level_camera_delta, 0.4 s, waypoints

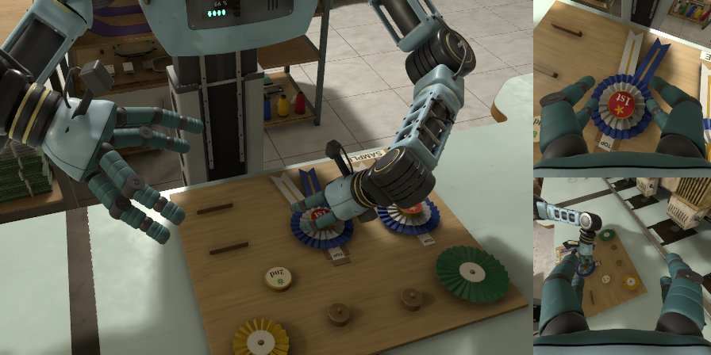R -97 360 414, 86 52 0, -5 8 -100, 112, tips 19 -66 131, 19 66 131, -19 66 131, -19 -66 131. L 96 631 647, -43 74 51, 77 0 64, 71, tips 19 44 131, 19 -44 131, -19 -44 132, -19 44 131. Base. Camera 1510, 0 66 75, 100 0 0

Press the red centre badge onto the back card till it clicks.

R500500500500500500500 L500494500500499500486t500493500i500507500m500505500r500495500 B500500500
